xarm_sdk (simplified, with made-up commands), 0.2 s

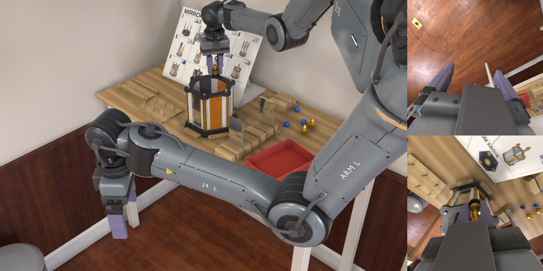R 332 -711 177, 0 0 -100, -96 -27 0, 25. L 496 63 247, 0 0 -100, 0 -100 0, 94. Base. Camera 282 712 917, 6 -81 -58, -100 -5 -3
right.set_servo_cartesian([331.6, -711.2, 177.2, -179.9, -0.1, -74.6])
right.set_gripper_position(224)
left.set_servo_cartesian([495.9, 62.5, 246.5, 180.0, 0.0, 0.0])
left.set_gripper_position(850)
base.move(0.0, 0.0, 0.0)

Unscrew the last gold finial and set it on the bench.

right.set_servo_cartesian([331.2, -710.3, 176.7, -179.9, -0.1, -45.1])
right.set_gripper_position(0)
left.set_servo_cartesian([496.1, 63.2, 246.5, 180.0, 0.0, 0.0])
base.move(-0.1, 0.0, 0.0)
